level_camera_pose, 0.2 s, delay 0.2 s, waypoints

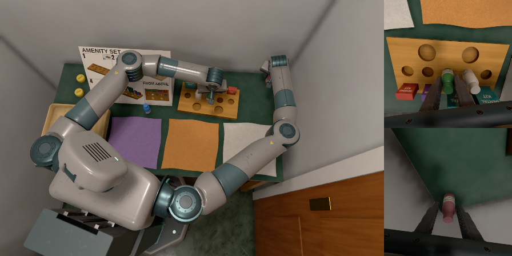R 422 1108 688, 20 93 32, -84 0 54, 47. L 93 1099 578, 0 98 21, -100 1 -5, 31. Base. Camera 1161, 0 94 34, 100 0 0
R606777422520593532416500554047 L523775394500598521400501495031 B500500500

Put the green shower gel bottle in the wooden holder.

L523775394499598520400500495029 B500500499
